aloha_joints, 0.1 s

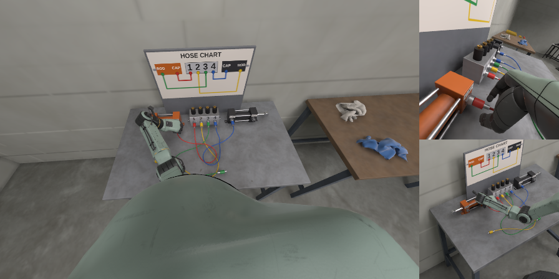R joints -13 35 62 -41 -98 119, 724 -10 53, 30 -8 -95, -27 -96 0, 18, tips 20 30 148, 20 83 150, 8 52 89, -13 48 79. Torso joints 724. Base. Head -20 57. Camera 95 -24 831, 51 -19 -84, -35 -94 0
[-0.220, 0.603, 1.075, -0.711, -1.718, 2.075, 0.16, 0.020, 0.030, 0.148, 0.020, 0.083, 0.150, 0.008, 0.052, 0.089, -0.013, 0.048, 0.079, 0.724, 0.000, 0.000, 0.000, -0.354, 1.002]

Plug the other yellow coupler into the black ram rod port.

[-0.223, 0.595, 1.108, -0.714, -1.738, 2.061, 0.16, 0.020, 0.030, 0.148, 0.020, 0.083, 0.150, 0.008, 0.052, 0.089, -0.013, 0.048, 0.079, 0.724, 0.000, 0.000, 0.000, -0.353, 1.002]
